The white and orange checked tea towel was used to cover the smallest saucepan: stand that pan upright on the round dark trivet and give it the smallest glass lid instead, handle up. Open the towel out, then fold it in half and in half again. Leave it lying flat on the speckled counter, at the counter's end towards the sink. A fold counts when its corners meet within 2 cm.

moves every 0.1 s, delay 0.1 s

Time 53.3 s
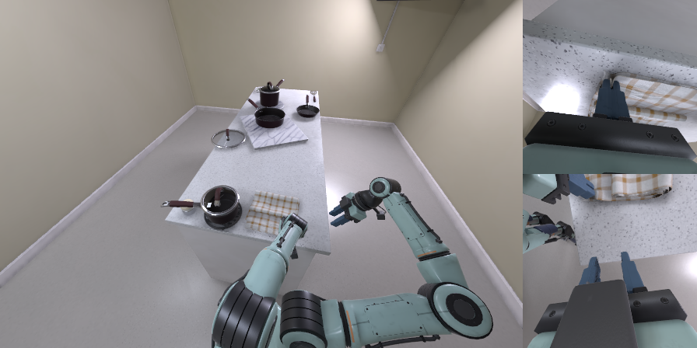C543 R570653346457590508517500598037e600615269 L528674347508591541402500520002e490591262

L495481503500501500500
L496486501
hold
hold
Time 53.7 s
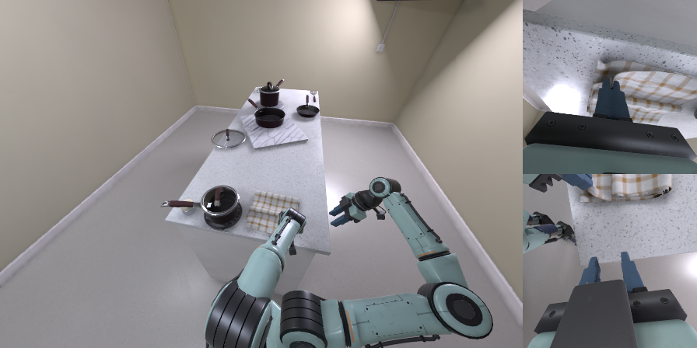C543 R570653346457590508517500598037e600615269 L527669347509591541402500521002e488590261

hold
L496497502500500499500
L489492505500501498500
L476482511500501495500
L464474515500502494500
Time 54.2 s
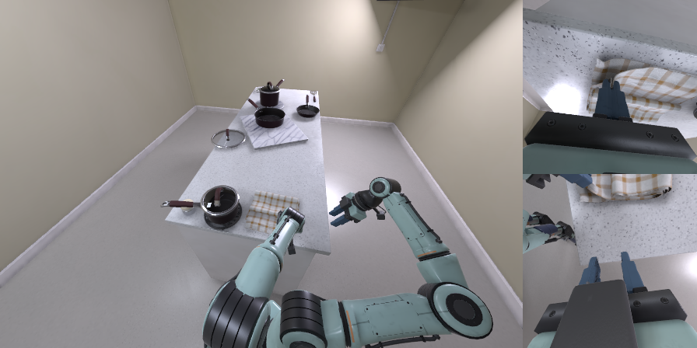C543 R570653346457590508517500598037e600615269 L526668348509591541402501521002e487589262

L457468518501501492500
R499500500 L456469518501502492500
L465475515501501493500
L475482511
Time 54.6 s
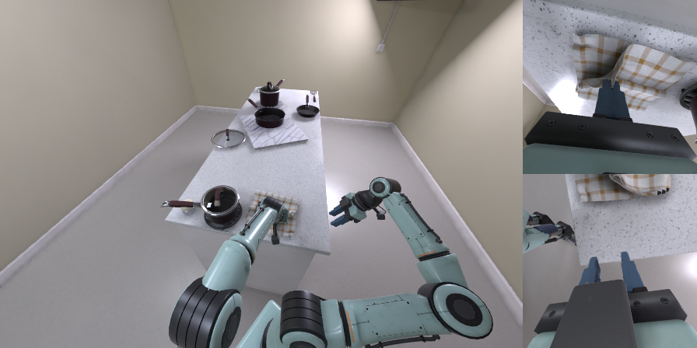C543 R570653346457590508517500598037e600615269 L511658354519589542403510523002e471586263

L487490506500501498500
hold
hold
hold
